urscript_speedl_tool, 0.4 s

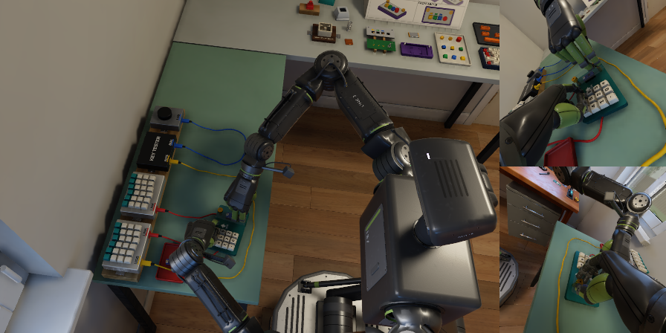R 29 1090 541, 0 100 -6, -46 -5 -89, 7, tips 16 37 123, 23 60 125, 6 58 125, -10 42 56, -22 41 51. L -74 1127 466, 2 99 10, -18 10 -98, 0, tips 33 -78 94, 28 -110 121, 6 -40 64, -10 -38 59, -22 -38 55. Base. Camera 1140, 4 84 55, 100 -4 0

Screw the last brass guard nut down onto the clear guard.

speedl(in_tool([0.007, 0.000, 0.002, 0.00, -0.02, 0.89]), a=5) # right
rq_move(255) # right
set_thumb([-0.001, -0.004, 0.002]) # right
set_index([0.002, 0.004, 0.002]) # right
set_middle([0.000, 0.000, 0.000]) # right
set_ring([-0.001, 0.003, -0.002]) # right
set_little([-0.001, 0.002, -0.002]) # right
speedl(in_tool([0.000, 0.001, 0.000, 0.00, 0.00, 0.00]), a=5) # left
rq_move(255) # left
set_thumb([0.000, 0.000, 0.000]) # left
set_index([0.000, 0.000, 0.000]) # left
set_middle([0.000, 0.000, 0.000]) # left
set_ring([0.000, 0.000, 0.000]) # left
set_little([0.000, 0.000, 0.000]) # left
set_base([0.000, 0.000, 0.000])
